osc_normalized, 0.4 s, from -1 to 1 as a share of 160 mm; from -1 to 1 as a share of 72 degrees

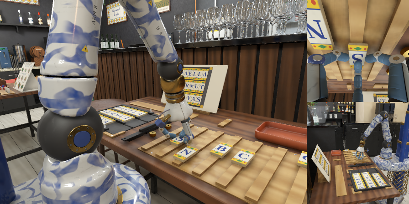R 417 12 6, 24 2 -97, 44 89 13, 22, tips 0 -30 132, 22 14 131, -1 1 128. Base. Camera -63 -344 291, 68 69 -25, 70 -71 -4

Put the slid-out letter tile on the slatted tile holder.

[0.001, -0.001, 0.034, 0.000, 0.000, 0.000, 0.65, 0.000, -0.033, 0.021, 0.036, 0.047, 0.019, -0.007, 0.006, 0.002, 0.000, 0.000, 0.000]
